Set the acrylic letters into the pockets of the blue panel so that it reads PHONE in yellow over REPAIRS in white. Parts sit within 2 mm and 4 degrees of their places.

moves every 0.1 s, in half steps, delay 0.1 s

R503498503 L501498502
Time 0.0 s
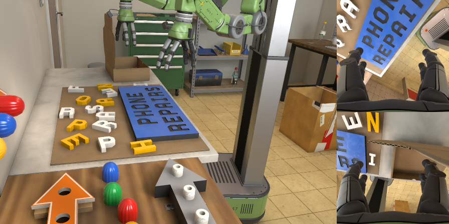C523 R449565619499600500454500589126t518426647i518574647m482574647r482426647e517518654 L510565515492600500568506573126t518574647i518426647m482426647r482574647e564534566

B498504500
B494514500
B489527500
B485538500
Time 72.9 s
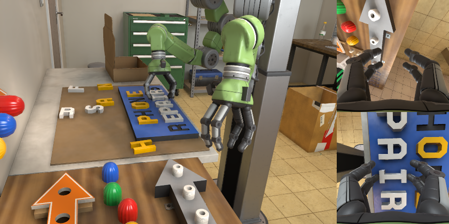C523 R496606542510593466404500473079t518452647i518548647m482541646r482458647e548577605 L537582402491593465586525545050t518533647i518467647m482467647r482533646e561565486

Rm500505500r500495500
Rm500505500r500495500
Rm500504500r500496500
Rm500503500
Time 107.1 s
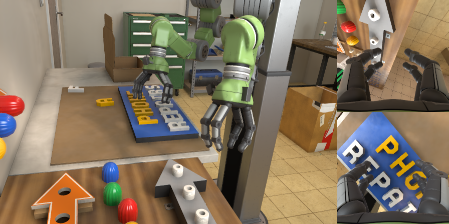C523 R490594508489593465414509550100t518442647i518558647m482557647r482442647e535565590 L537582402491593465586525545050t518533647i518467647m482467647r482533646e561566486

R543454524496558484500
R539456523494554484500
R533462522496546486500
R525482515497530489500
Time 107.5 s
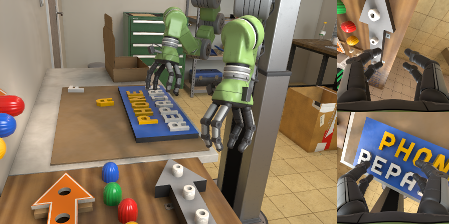C523 R498585513485593467441519579100t518442647i518558647m482557647r482442647e537564594 L537582402491593465586525545050t518533647i518467647m482467647r482533646e561566486

R516498509498518493500
R507506506
hold
hold
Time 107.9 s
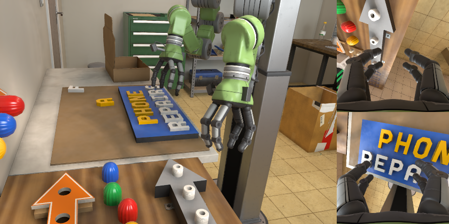C523 R500585514485593467449521583100t518442647i518558647m482557647r482442647e538565595 L537582402491593465586525545050t518533647i518467647m482467647r482533646e561566486

hold
hold
hold
hold
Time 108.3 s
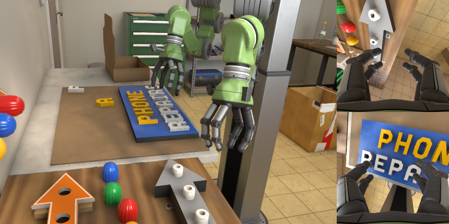C523 R500585514486593467448521583100t518442647i518558647m482557647r482442647e538565595 L537582402491593465586525545050t518533647i518467647m482467647r482533646e561566486

hold
hold
hold
hold
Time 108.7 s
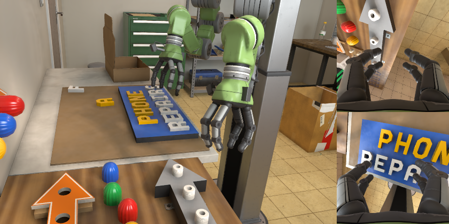C523 R500585514486593467448521583100t518442647i518558647m482557647r482442647e538565595 L537582402491593465586525545050t518533647i518467647m482467647r482533646e561566486

done
